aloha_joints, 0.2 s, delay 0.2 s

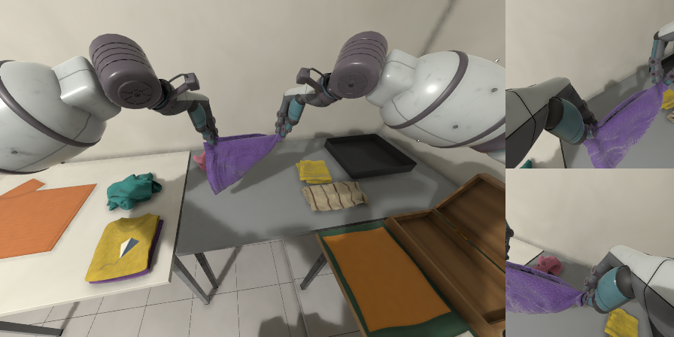R joints 102 64 -61 127 64 -75 66, 668 -193 1147, 9 26 -96, 100 0 9, 0, tips 22 49 153, 33 65 155, 7 65 154. L joints 106 46 -65 123 62 -77 67, 669 30 1147, 3 -27 -96, -97 21 -9, 0, tips 20 -47 154, 30 -63 155, 7 -62 154. Torso joints 452. Base. Head -10 42. Camera 213 -14 1415, 73 -13 -67, -17 -98 0
[1.843, 0.803, -1.142, 2.155, 1.074, -1.339, 1.174, 0.00, 0.020, -0.047, 0.154, 0.030, -0.063, 0.155, 0.007, -0.062, 0.154, 1.778, 1.110, -1.059, 2.213, 1.118, -1.309, 1.156, 0.00, 0.022, 0.049, 0.153, 0.033, 0.065, 0.155, 0.007, 0.065, 0.154, 0.452, 0.000, 0.000, 0.000, -0.175, 0.734]

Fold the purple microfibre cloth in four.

[1.841, 0.813, -1.138, 2.156, 1.079, -1.335, 1.166, 0.00, 0.026, -0.084, 0.137, 0.028, -0.037, 0.143, 0.007, -0.052, 0.148, 1.771, 1.124, -1.053, 2.212, 1.125, -1.295, 1.149, 0.00, 0.025, 0.084, 0.137, 0.028, 0.043, 0.144, 0.007, 0.054, 0.148, 0.452, 0.000, 0.000, 0.000, -0.176, 0.735]
